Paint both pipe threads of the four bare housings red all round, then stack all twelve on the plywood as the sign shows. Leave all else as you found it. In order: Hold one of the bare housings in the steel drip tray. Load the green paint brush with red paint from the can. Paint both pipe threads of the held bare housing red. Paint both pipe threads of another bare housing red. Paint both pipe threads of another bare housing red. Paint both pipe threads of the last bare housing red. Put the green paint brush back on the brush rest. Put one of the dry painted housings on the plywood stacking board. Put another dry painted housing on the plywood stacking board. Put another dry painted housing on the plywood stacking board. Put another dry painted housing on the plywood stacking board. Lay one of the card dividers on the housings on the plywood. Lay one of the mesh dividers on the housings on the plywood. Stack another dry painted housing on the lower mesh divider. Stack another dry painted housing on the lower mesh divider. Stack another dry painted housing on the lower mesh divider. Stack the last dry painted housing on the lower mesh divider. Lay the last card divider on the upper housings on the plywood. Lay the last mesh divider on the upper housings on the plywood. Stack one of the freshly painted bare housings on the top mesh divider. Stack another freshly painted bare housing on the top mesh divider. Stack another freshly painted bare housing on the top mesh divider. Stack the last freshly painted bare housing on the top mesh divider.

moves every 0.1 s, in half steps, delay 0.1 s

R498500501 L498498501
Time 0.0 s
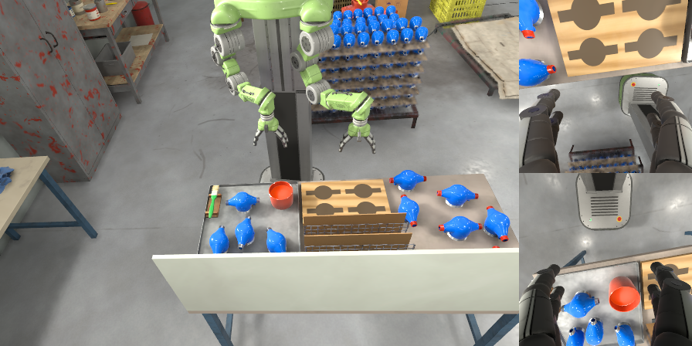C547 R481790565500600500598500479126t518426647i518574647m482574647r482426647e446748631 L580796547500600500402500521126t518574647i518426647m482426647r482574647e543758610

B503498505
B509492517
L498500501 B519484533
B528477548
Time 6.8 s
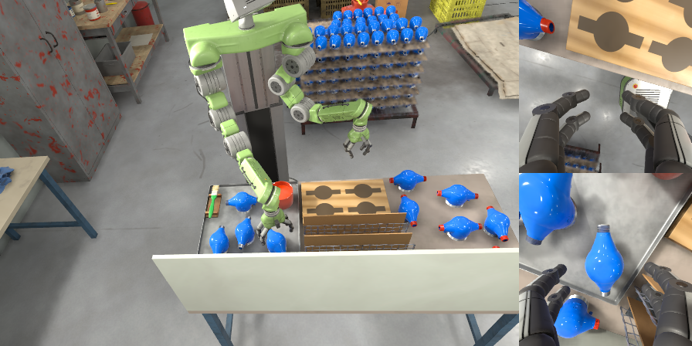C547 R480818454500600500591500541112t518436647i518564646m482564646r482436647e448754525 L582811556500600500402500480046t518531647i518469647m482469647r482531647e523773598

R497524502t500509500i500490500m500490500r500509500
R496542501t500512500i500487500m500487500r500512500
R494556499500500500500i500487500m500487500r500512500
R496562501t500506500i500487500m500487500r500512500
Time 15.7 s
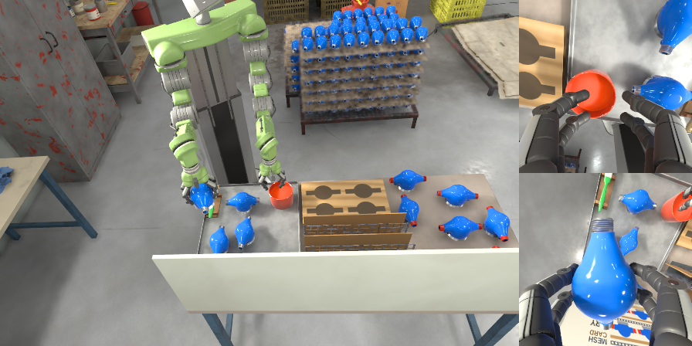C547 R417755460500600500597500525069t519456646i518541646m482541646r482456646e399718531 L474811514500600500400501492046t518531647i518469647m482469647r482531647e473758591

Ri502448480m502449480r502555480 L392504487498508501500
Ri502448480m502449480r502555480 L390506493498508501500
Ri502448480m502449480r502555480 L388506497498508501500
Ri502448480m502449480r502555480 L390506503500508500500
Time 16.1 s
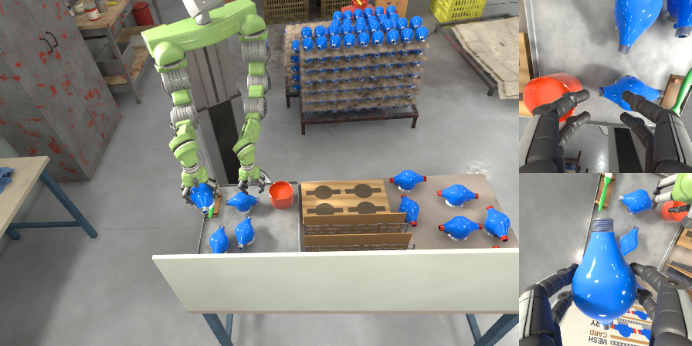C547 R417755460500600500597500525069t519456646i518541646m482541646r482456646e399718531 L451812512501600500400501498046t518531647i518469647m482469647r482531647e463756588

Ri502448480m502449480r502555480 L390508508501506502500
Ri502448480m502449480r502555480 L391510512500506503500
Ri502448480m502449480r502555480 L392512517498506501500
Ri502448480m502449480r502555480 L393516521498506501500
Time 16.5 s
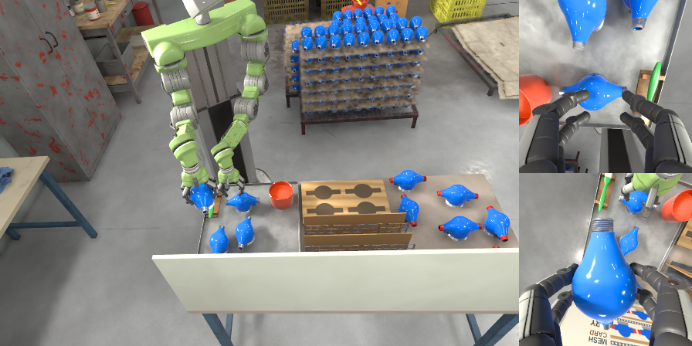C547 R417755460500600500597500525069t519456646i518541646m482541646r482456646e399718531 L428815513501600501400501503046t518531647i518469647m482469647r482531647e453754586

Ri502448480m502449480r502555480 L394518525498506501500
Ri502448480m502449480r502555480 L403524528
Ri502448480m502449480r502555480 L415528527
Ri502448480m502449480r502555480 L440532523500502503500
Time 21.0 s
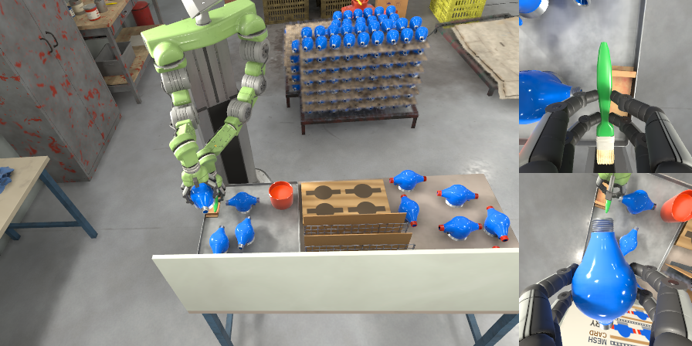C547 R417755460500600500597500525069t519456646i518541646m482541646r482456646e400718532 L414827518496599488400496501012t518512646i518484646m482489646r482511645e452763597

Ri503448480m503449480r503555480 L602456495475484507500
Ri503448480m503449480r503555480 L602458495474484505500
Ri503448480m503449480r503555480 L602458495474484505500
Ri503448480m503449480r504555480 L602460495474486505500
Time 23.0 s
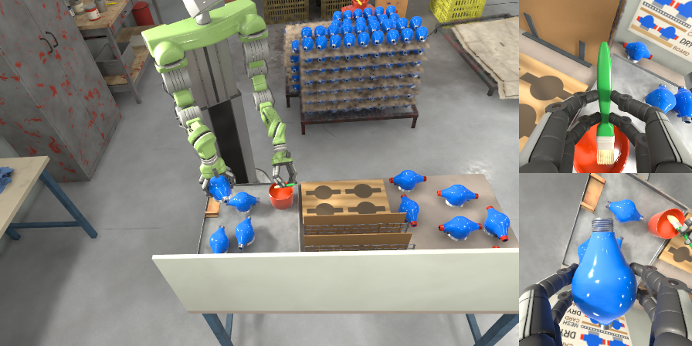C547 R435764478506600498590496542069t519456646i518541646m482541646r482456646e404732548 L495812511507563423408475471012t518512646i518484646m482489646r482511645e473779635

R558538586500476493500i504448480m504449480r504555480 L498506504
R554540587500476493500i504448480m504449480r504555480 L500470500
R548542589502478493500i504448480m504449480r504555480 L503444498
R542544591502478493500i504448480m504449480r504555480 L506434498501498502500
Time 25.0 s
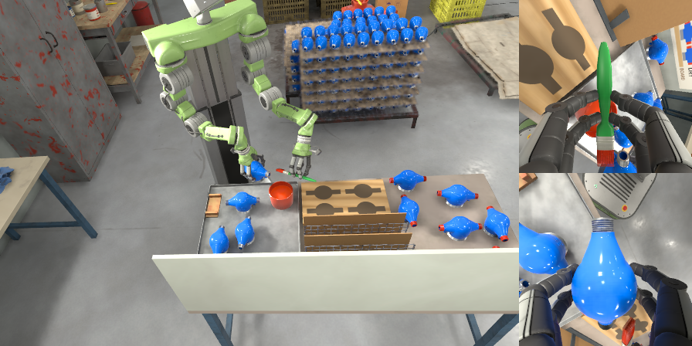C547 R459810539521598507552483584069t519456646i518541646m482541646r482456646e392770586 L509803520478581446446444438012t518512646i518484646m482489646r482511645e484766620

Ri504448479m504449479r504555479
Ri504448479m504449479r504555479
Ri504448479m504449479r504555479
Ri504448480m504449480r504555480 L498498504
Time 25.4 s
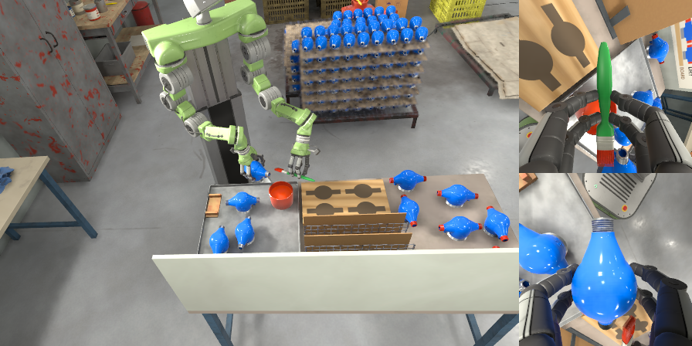C547 R459810539521598507552483584069t519456646i518541646m482541646r482456646e393770586 L509804520478581446446444438012t518512646i518484646m482489646r482511645e484766619

Ri504448480m504449480r504555480
Ri504448479m504449479r505555479
R496496501i504448479m505449479r505555479 L497498502
Ri505448479m505449479r505555479 L496498501
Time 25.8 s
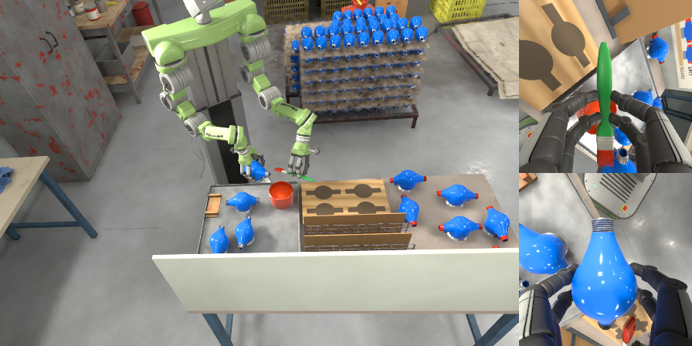C547 R459810539521598507552483584069t519456646i518541646m482541646r482456646e392770586 L509803520478581446446444438012t518512646i518484646m482489646r482511645e484766620

R497496500i505448480m505449480r505555480
Ri505448480m505449480r505555480
Ri505448479m505449479r505555479
Ri505448479m505449479r505555479
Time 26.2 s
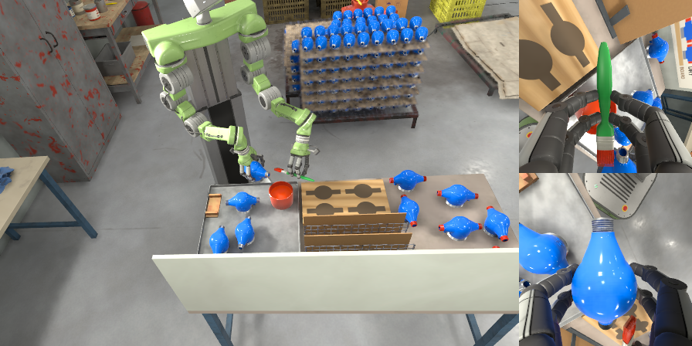C547 R459810539521598507552483584069t519456646i518541646m482541646r482456646e392770586 L508803520478581446446444438012t518512646i518484646m482489646r482511645e484766620

Ri505448479m505449479r505555479 L491502502499500498500
Rt498536491i505448479m505449479r505555479 L478508504498498497500
Ri505448479m505449479r505555479 L468510501498498497500
Ri505448479m505449479r505555479 L467510493
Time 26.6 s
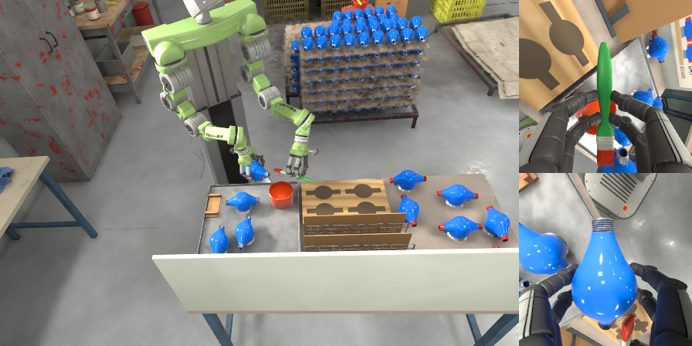C547 R459810539521598507552483584069t518456646i518541646m482541646r482456646e392770586 L506805520479581445446444438012t518512646i518484646m482489646r482511645e481767622

Ri505448479m505449479r505555480 L472512486
Ri505448479m505449479r505555480 L482518486
Ri505448479m505449479r505555480 L492518486
Rt499536492i505448479m505449480r505555480 L498510487
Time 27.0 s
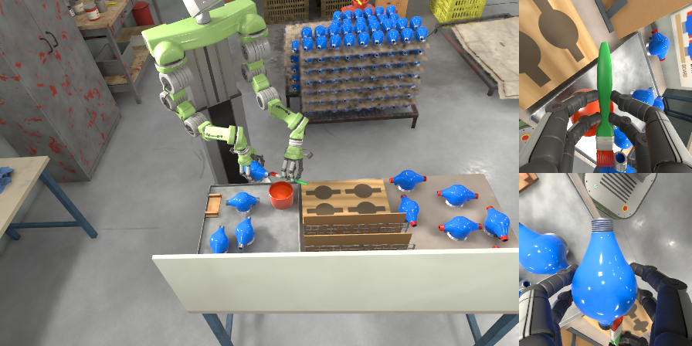C547 R459810539521598507552483584069t518456646i518541646m482541646r482456646e392770586 L501809517479581445445444438012t518512646i518484646m482488646r482510645e481768621

Ri505449479m505449479r505555480 L499504488
Ri505449479m505449479r505555480 L499500488
Ri505449479m505449479r505554480 L497496490
Ri505449479m505449479r505554480 L494494489
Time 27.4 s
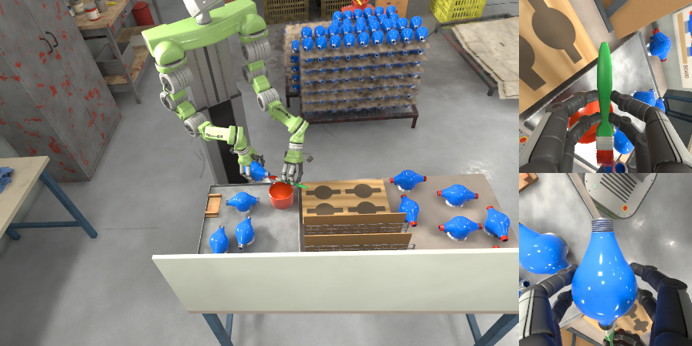C547 R459810539521598507552483584069t518456646i518541646m482541646r482456646e392770586 L501809514479581445445444438012t518512646i518484646m482488646r482510645e482768618

Ri505449479m505449479r505555480 L486488485500498500500
Ri505449479m505449479r505555480 L480478477
Ri505449479m505449479r505555480 L476474475
Ri505449479m505449479r505554480 L480476480
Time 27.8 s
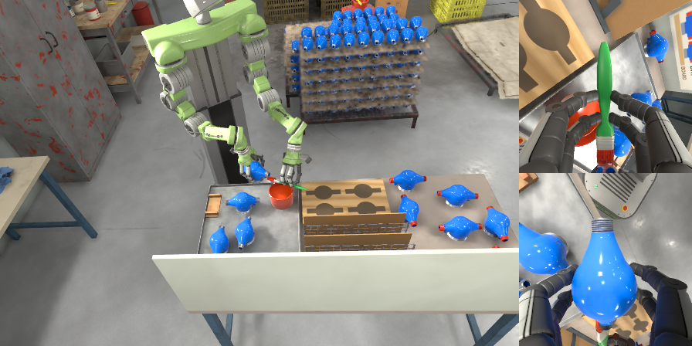C547 R459810539521598507552483584069t518456646i518541646m482541646r482456646e392770586 L498806510480581445446444438012t518512646i518484646m482489646r482510645e482767615

Ri505449479m505449479r505554480 L483480488
Ri504449479m505449479r505555480 L489482498
Ri504449479m504449479r505555480 L489484506t500468480m500544466r500458469
Ri504449479m504449479r505555480 L492484509
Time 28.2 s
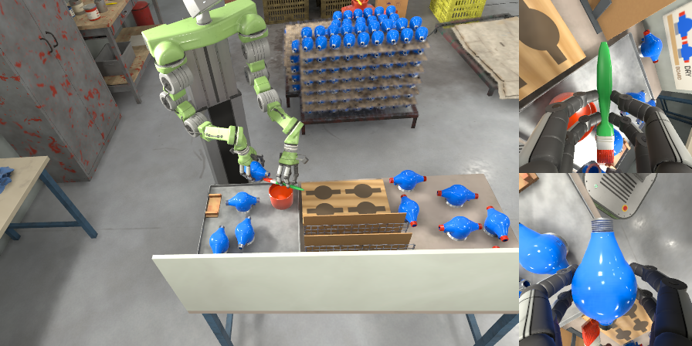C547 R459810539521598507552483584069t518456646i518541646m482541646r482456646e392770586 L495803508480581445446444437012t518512646i518484646m482489646r482511645e481765614

Ri504449479m504449479r505555480 L497482512500502500500
Ri504449479m504449479r504554480 L502478516
Ri504449479m504449479r504555480 L505480516
Ri504449479m504449479r504554480 L507484512
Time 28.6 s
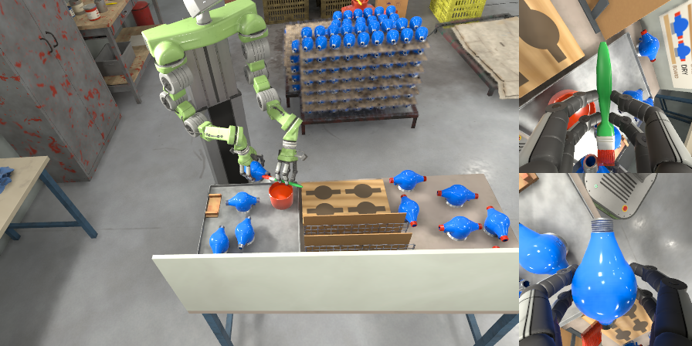C547 R459810539521598507552483584069t518456646i518541646m482541646r482456646e392770586 L495799510480581445446444438012t518512646i518484646m482489646r482511645e481764616

Ri504449479m504449479r504554480 L510492510
Ri504449479m504449479r504555480 L512494509
Ri504449479m504449479r504554480 L513498510
Ri504449479m504449479r504554480 L510502513
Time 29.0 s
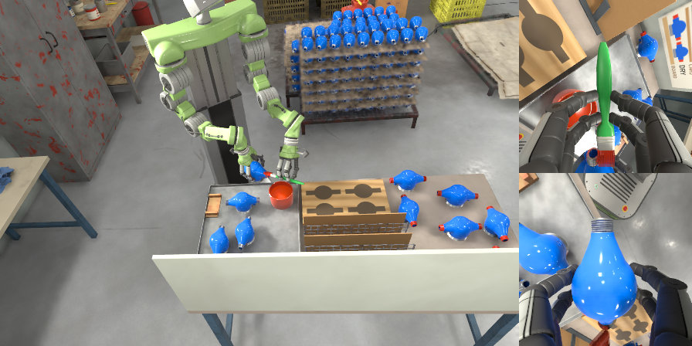C547 R459811539521598507552483584069t518456646i518541646m482541646r482456646e393770586 L497798512480581445446444438012t518512646i518484646m482489645r482511645e481764616

Ri504449479m504449479r504554480 L511508517
Ri504449479m504449479r504555480 L518516527
Ri504449479m504449479r504555480 L522522529
Ri504449479m504449479r504555480 L517522525
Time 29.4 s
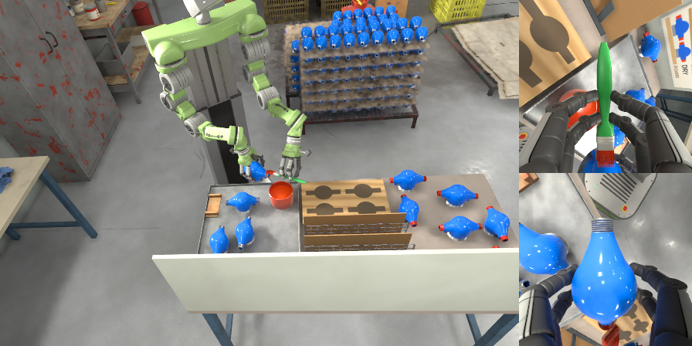C547 R459810539521598507552483584069t518456646i518541646m482541646r482456646e392770586 L501801516479581445445444438012t518512646i518484646m482489645r482511645e481765620

Ri504449479m504449479r504555480 L511516517
Ri504449479m504449479r504555480 L501514512
Ri504449479m504449479r504555480 L495514506
Ri504449479m504449479r504555480 L492514503
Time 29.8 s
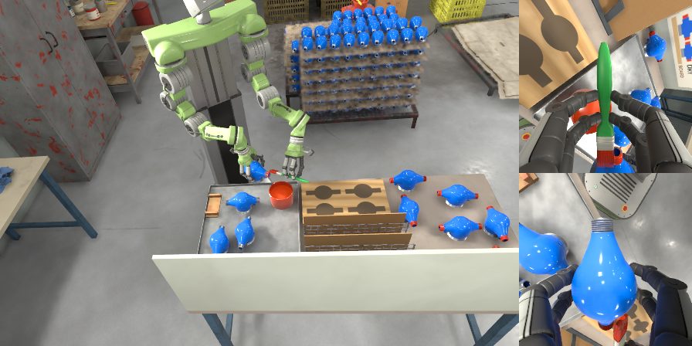C547 R459810539521598507552483584069t518456646i518541646m482541646r482456646e392770586 L502804519479581445445444438012t518512646i518484646m482489645r482511645e481766622

Ri504449479m504449479r504555480 L493516498
Ri504449479m504449479r504555480 L493518490
Ri504449479m504449479r504555480 L493516488
Ri504449479m504449479r504555480 L496510488
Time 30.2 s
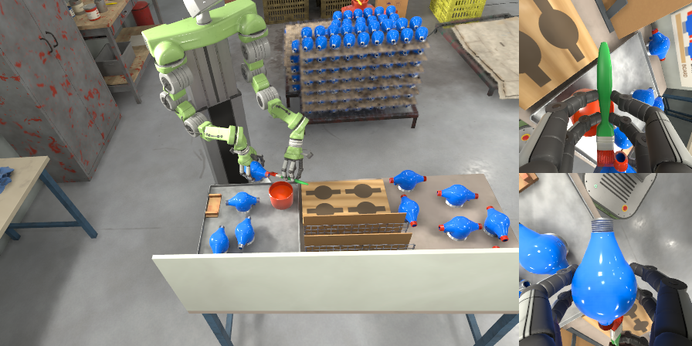C547 R459810539521598507552483584069t518456646i518541646m482541646r482456646e392770586 L501808517479581445445444438012t518512646i518484646m482489645r482511645e481768621

Ri504449479m504449479r504555480 L499504488
Ri504449479m504449479r504555480 L500500487
Ri504449479m504449479r504555480 L497498490500498500500
Ri504449479m504449479r504555480 L494494489
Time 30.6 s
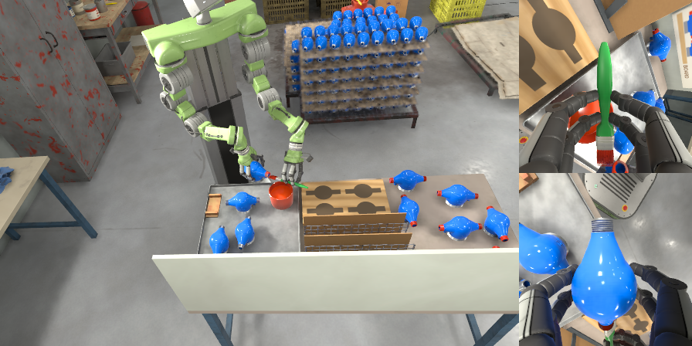C547 R459810539521598507552483584069t518456646i518541646m482541646r482456646e392770586 L501809514480581445445444438012t518512646i518484646m482489646r482511645e482767619

Ri504449479m504449479r504555480 L486488485
Ri504449479m504449479r504555480 L477478477
Ri504449479m504449479r504555480 L476474475
Ri504449479m504449479r504555480 L481476479
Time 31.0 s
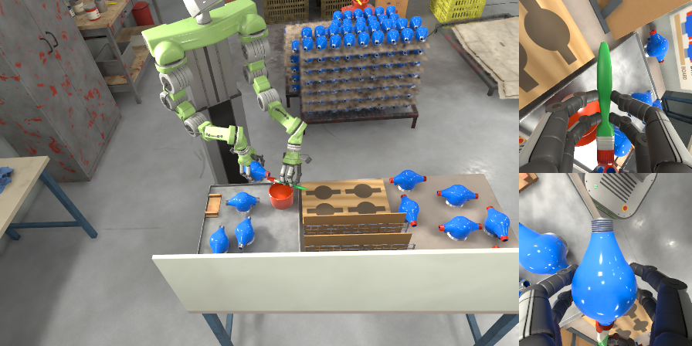C547 R459810539521598507552483584069t518456646i518541646m482541646r482456646e392770586 L498806510480581445446444438012t518512646i518484646m482489646r482511645e482766615

Ri504449479m504449479r504555480 L484480489
Ri504449479m504449479r504555480 L486482498
Ri504449479m504449479r504554480 L489484506
Ri504449479m504449479r504554480 L492484509
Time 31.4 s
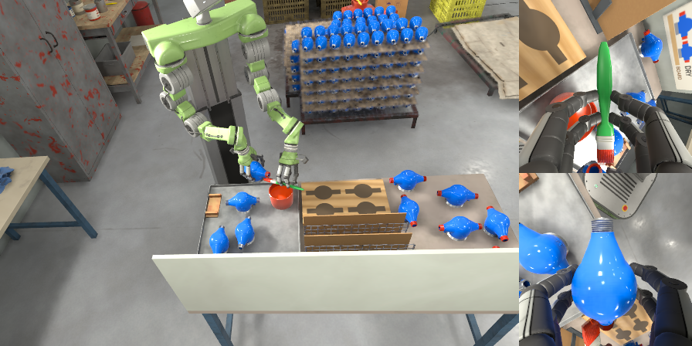C547 R459810539521598507552483584069t518456646i518541646m482541646r482456646e392770586 L495803508480581445446444437012t518512646i518484646m482489646r482511645e481765614

Ri504449479m504449479r504554480 L497482512
Ri504449479m504449479r504554480 L502478516
Ri504449479m504449479r504555480 L506478515
Ri504449479m504449479r504555480 L508486511500502500500
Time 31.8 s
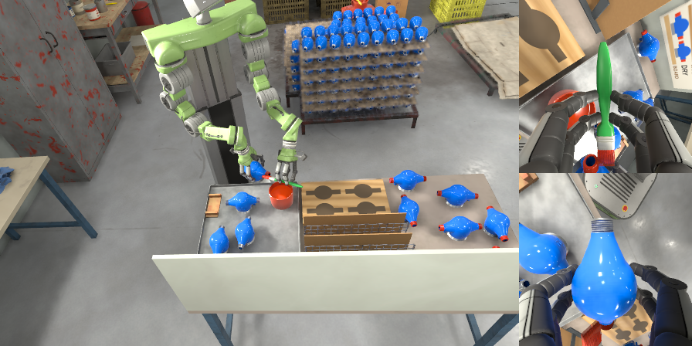C547 R459810539521598507552483584069t518456646i518541646m482541646r482456646e392770586 L495799510480581445446444437012t518512646i518484646m482489645r482511645e481764616

Ri504449479m504449479r504555480 L510492510
Ri504449479m504449479r504554480 L512496509
Ri504449479m504449479r504555480 L510498510e504504499
Rt500536491i504449479m504449479r504555480 L510500513e502506503
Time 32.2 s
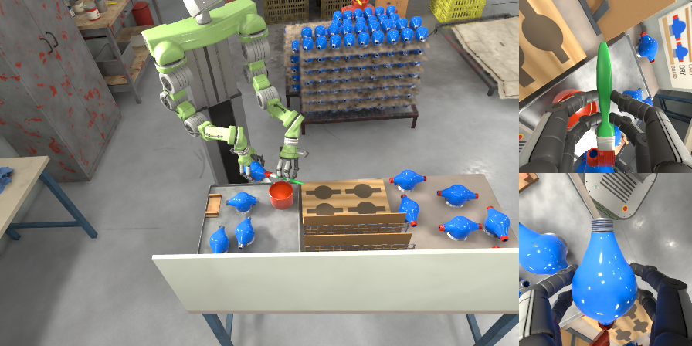C547 R459811539521598507552483584069t518456646i518541646m482541646r482456646e393770586 L497798512480581445446444438012t518512646i518484646m482489645r482511645e481764616

Ri504449479m504449479r504555480 L512508519e500508510
Ri504449479m504449479r504555480 L518516527e499510516
Ri504449479m504449479r504555480 L520522530
Ri504449480m504449480r504555480 L518522527
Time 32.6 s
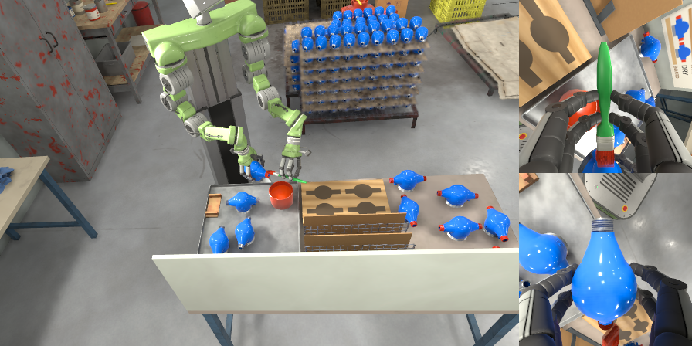C547 R459810539521598507552483584069t519456646i518541646m482541646r482456646e393770586 L501801516480581445445444438012t518512646i518484646m482489645r482511645e481766620

Ri504449480m504449480r504555480 L511516517
Ri504449479m504449479r504555479 L501514512
Ri504449479m504449479r504555479 L496512505
Ri504449479m504449479r504555480 L494514502
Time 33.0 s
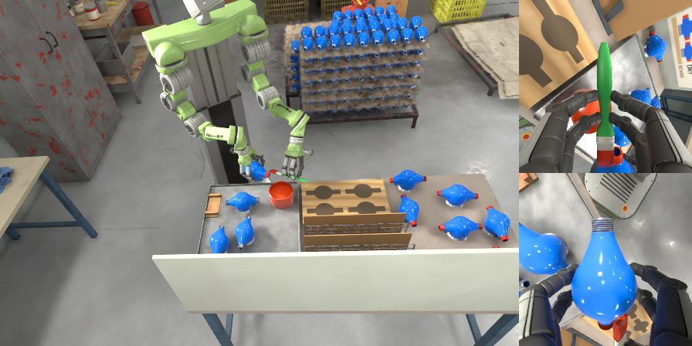C547 R459810539521598507552483584069t519456646i518541646m482541646r482456646e393770586 L502804519480581445445444438012t518512646i518484646m482489645r482511645e481767622

Ri504449479m504449479r504555480 L508506504
Ri504449479m504449479r504555480 L536494511
Ri504449480m504449480r504555480 L544488512
Ri504449480m504449480r504555480 L526492508
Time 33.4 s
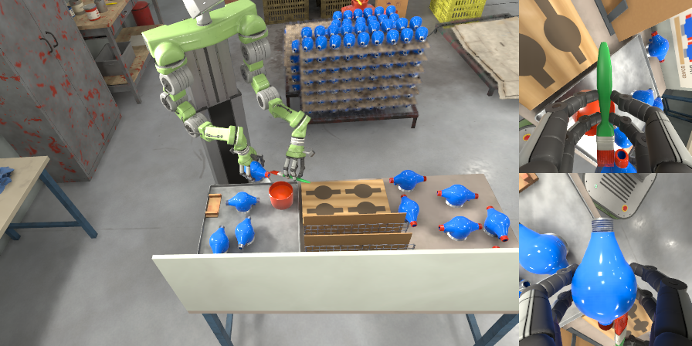C547 R459810539521598507552483584069t519456646i518541646m482541646r482456646e393770586 L507805520480581445445444438012t518512646i518484646m482489645r482511645e483767621

Ri504449479m504449479r504555479
Ri504449479m504449479r504555480
Ri504449479m504449479r504555480
Ri504449479m504449479r504555480
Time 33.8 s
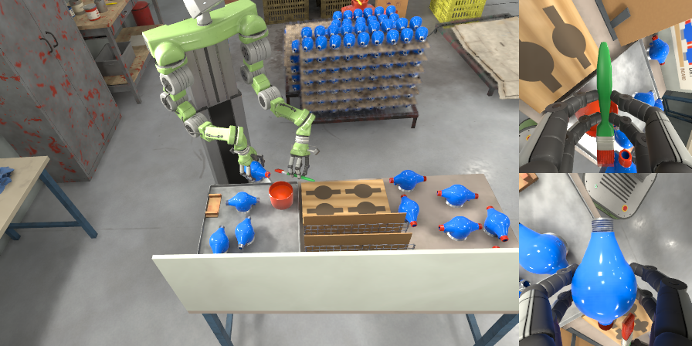C547 R459810539521598507552483584069t519456646i518541646m482541646r482456646e393770586 L508804520480581445445444438012t518512646i518484646m482489645r482511645e483767621

Ri504449480m504449480r504555480
R494496505499496498500i504449480m504449480r504555480 L503494498
R486496508497490500500i504449479m504449479r504555480 L511490492499500498500
R475494517497484500500i504449479m504449479r504555480 L508488487497502492500
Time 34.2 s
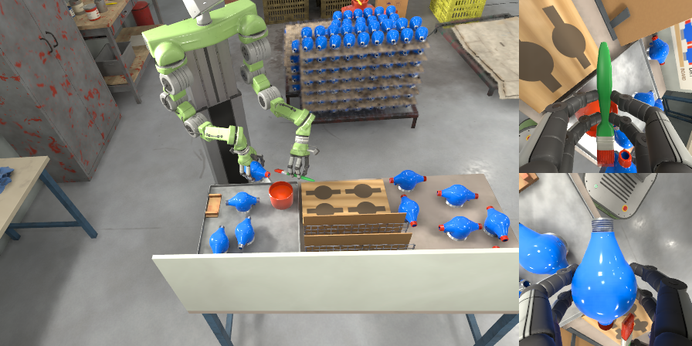C547 R458810539521597507550483585069t519456646i518541646m482541646r482456646e391770587 L509804520480581445445444438012t518512646i518484646m482489645r482511645e483766620

R465494524496478498500i504449479m504449479r504555480 L498490487492506486500
R464496525493476498500i504449479m504449479r504555479 L484492489489508478500
R470496520494480499500i504449479m504449479r504555479 L473492491484510472500
R481496512493466498500i504449479m504449479r504555480 L467490490481512469500
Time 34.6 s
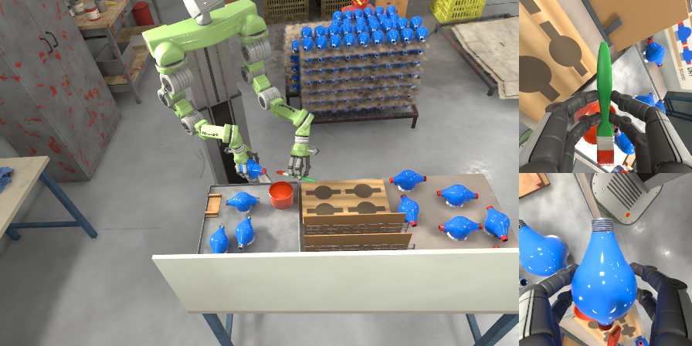C547 R451810544521598507535486593069t519456646i518541646m482541646r482456646e386770593 L508802516488579440434448445012t518512646i518484646m482489645r482511645e481768622

R492496506486432495500i504449479m504449479r504555480 L469492489483512468500
R498496501481406495500i504449479m504449479r504555480 L469494486483512468500
R501496502478398494500i504449479m504449479r504555480e498476501 L469494486480512467500
R498496501477396493500i504449479m504449479r504555480 L469496489480512467500
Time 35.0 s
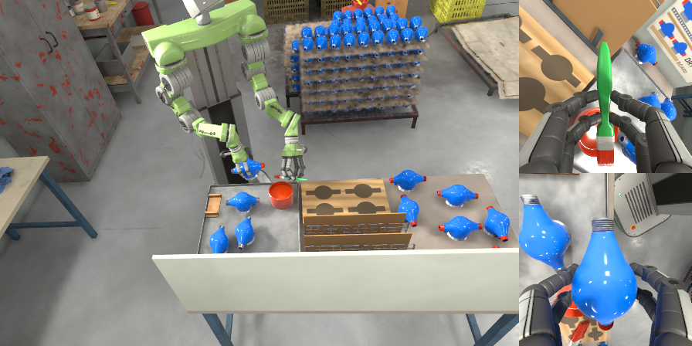C547 R451810544521598507486495599069t519456646i518541646m482541646r482456646e385767593 L502801513499573432421458456012t518512646i518484646m482489645r482511645e476772628

R498496504478396491500i504449479m504449479r504555480 L468498491481512469500
R498494504478396491500i504449479m504449479r504555480e500500500 L470508493484512472500e492510516
R498494501477396493500i504449479m504449479r504555480 L474522495487510477500
R500496500477396493500i504449479m504449479r504555480 L482540499491506484500
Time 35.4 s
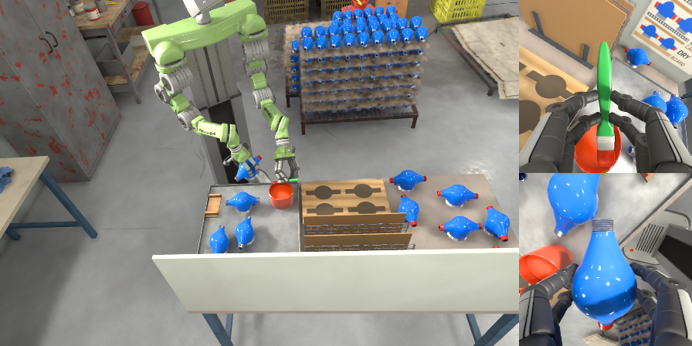C547 R450810545521598507422512562069t519456646i518541646m482541646r482456646e385766594 L496801511507564423410472468012t518512646i518484646m482489645r482511645e474774633

R500496500478396491500i504449479m504449479r504555480 L489556506
R498494501478396491500i504449479m504449479r504555480 L493560508
R498494501477394493500i504449479m504449479r504555480 L496552508
R500494503477396493500i504449479m504449479r504555480
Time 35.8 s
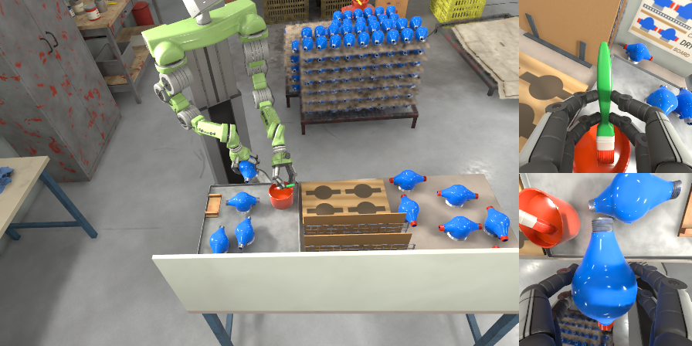C547 R451810544521598507403521489069t519456646i518541646m482541646r482456646e385763594 L494813511509561421408475470012t518512646i518484646m482489645r482511645e473777636

R498496504478396491500i504449479m504449479r504555480 L498488501
R502496499482416493500i504449479m504449479r504555480 L502456499
R511496492489450496500i504449479m504449479r504555480 L505436496
R522496486493472498500i504449479m504449479r504555480 L510436497502498503500
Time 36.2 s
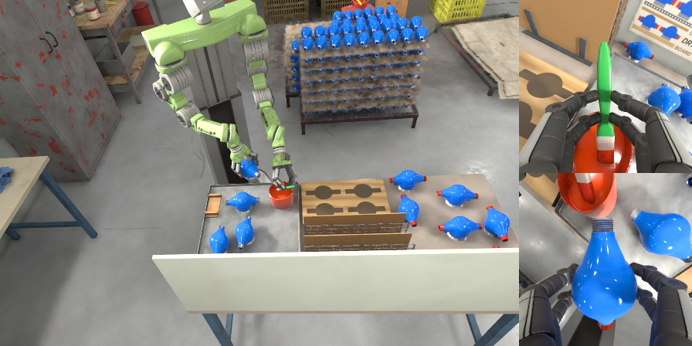C547 R451811544520598507433519428069t519456646i518541646m482541646r482456646e385761593 L495808511509561421408475470012t518512646i518484646m482489645r482511645e473776635

R531494479495476496500i504449479m504449479r504555480 L516448501506496511500
R532494476495478496500i504449479m504449479r504555480 L521466504510494520500
R525494481496482498500i504449479m504449479r505555480 L527482509515490526500
R514496489496488498500i504449479m504449479r505555480 L530494513517488529500
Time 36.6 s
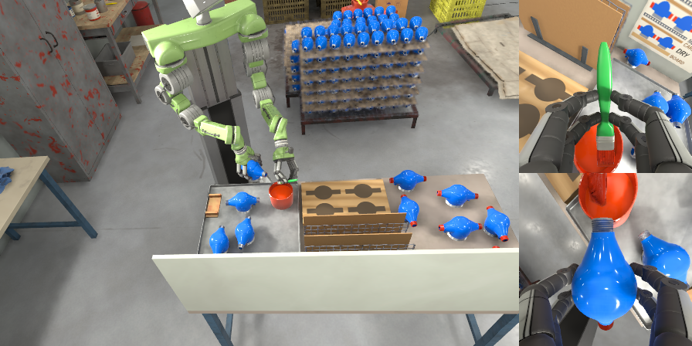C547 R458811539521598507446518418069t519456646i518541646m482541646r482456646e391761588 L499800511504567426413466464012t518512646i518484646m482489645r482511645e475772631

Ri504449479m504449479r505555480 L531500514517488532500
Ri504449479m505449479r505555480e508532494 L531500514517488532500e521498464
Ri505449479m505449479r505555480e508530494 L534502515519486531500
R498496501500500500500i505449479m505449479r505555480 L532504513519486531500
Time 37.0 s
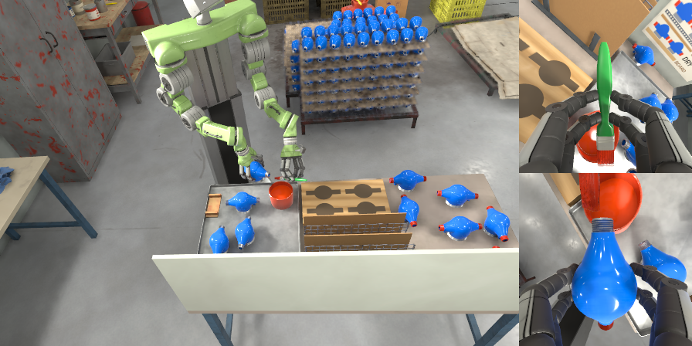C547 R459811538521597507448517416069t519456646i518541646m482541646r482456646e391762588 L506801514494576435427453451012t518512646i518484646m482489645r482511645e479771624

Ri505449479m505449479r505555480 L532504513517488532500
R500494503i505449479m505449479r505555480 L526502515515490529500
Ri505449479m505449479r505555480 L516502518513490523500
Ri505449479m505449479r505555480 L500504520511492517500
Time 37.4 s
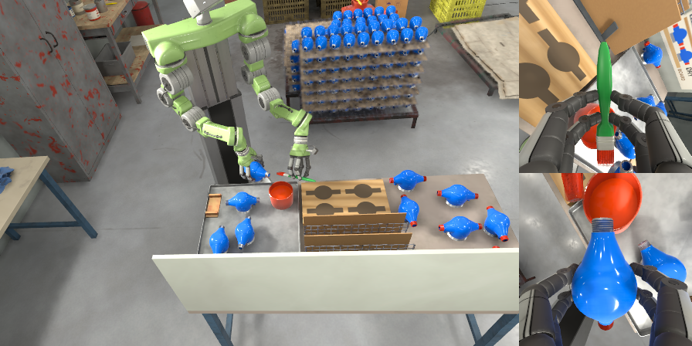C547 R459811538521597507448517416069t519456646i518541646m482541646r482456646e391762588 L511803517483580443442445440012t518512646i518484646m482489645r482511645e484767619

Ri505449479m505449479r505555480e508522494 L486504521507496510500
Ri505449479m505449479r505555480e507522492 L481504517
Ri505449479m505449479r505555480
Ri505449479m505449479r505555480
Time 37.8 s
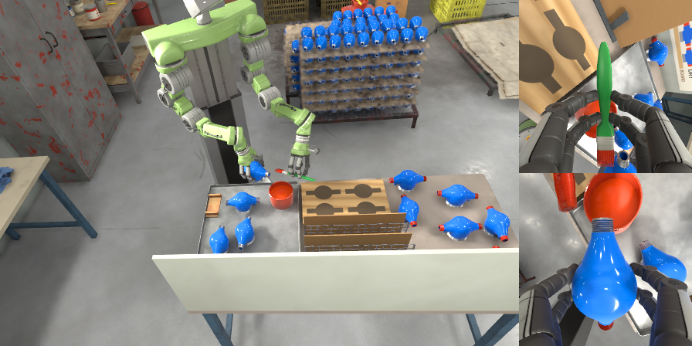C547 R459810538521597507448517416069t519456646i518541646m482541646r482456646e391764587 L508803520481581445445444437012t518512646i518484646m482489645r482511645e483767621

Ri505449479m505449479r505555480
Ri505449479m505449479r505555480 L500498503
Ri505449479m505449479r505555480
Ri505449479m505449479r505555480
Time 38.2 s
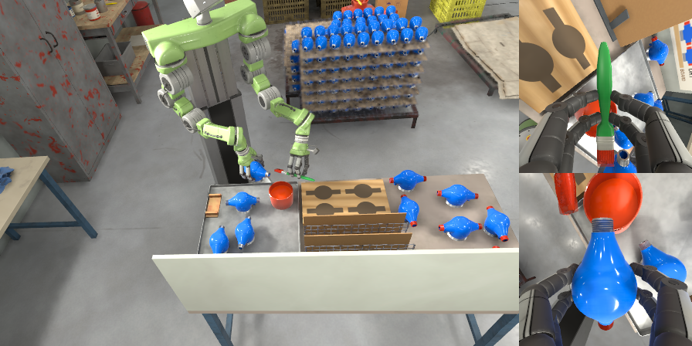C547 R459810538521597507448517416069t519456646i518541646m482541646r482456646e391764587 L509803520481581445445444437012t518512646i518484646m482489645r482511645e483766621

Ri505449479m505449479r505555480 L491500502
Rt499536491i505449479m505449479r505555480 L478506504498500501500
Ri505449479m505449479r505555480 L468510501
Ri505449479m505449479r505555480 L465512494
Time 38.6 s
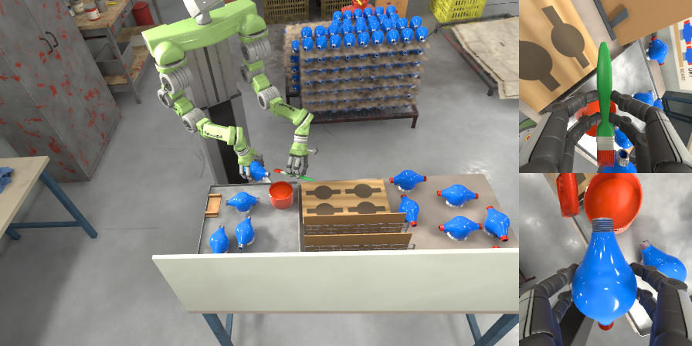C547 R459810538521597507448517416069t519456646i518541646m482541646r482456646e391764587 L506804520480581444446444438012t518512646i518484646m482489645r482511645e481767622

Ri505449479m505449479r505555480 L472512486
Ri505449479m505449479r505555480 L482518486
Ri505449479m505449479r505555480 L492516486
Ri505449479m505449479r505555480 L498510487
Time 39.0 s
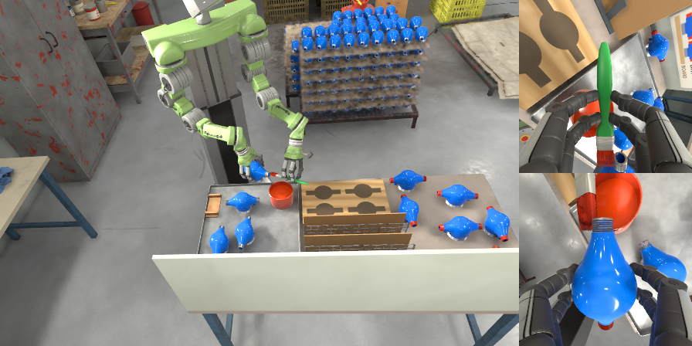C547 R459810538521597507448517416069t519456646i518541646m482541646r482456646e391764587 L501808517480581444446444438012t518512646i518484646m482489645r482511645e481768621

Ri505449479m505449479r505555480 L499504488
R500496503500498500500i505449479m505449479r505555480 L499500488
Ri505449479m505449479r505555480 L497496490
R498496501i505449479m505449479r505555480 L494494489
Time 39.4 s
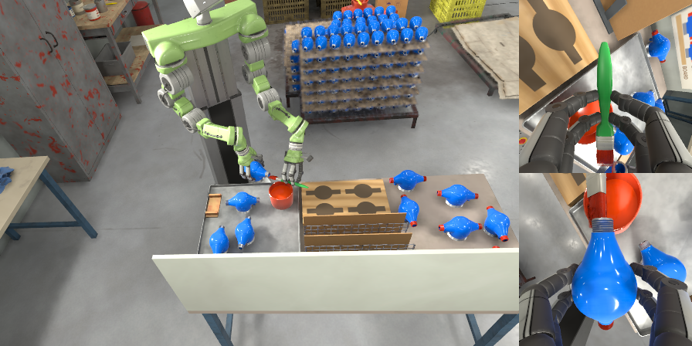C547 R459810538521597507449517416069t519456646i518541646m482541646r482456646e391764587 L501809514480581444445444438012t518512646i518484646m482489646r482511645e481768619

Ri505449479m505449479r505555480 L488488484
Ri505449479m505449479r505555480 L479478479
Ri505449479m505449479r505555480 L476472475
Ri505449479m505449479r505555480 L480476480
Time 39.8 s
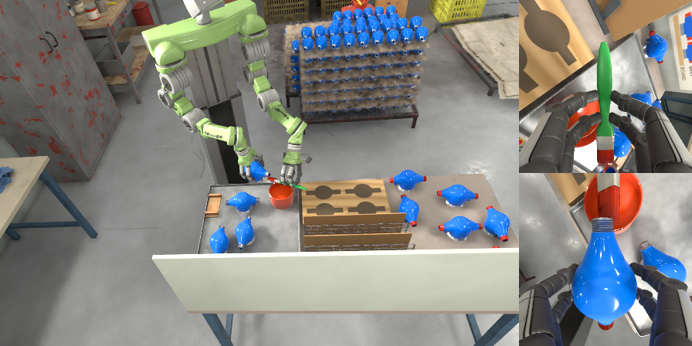C547 R459810538521597507449517416069t519456646i518541646m482541646r482456646e391764587 L498806510480581444446444438012t518512646i518484646m482489646r482511645e482767616

Ri505449479m505449479r505555480 L483482488
Ri505449479m505449479r505555480 L488484497
Ri505449479m505449479r505555480 L489484506
Ri505449479m505449479r505555480 L493484510
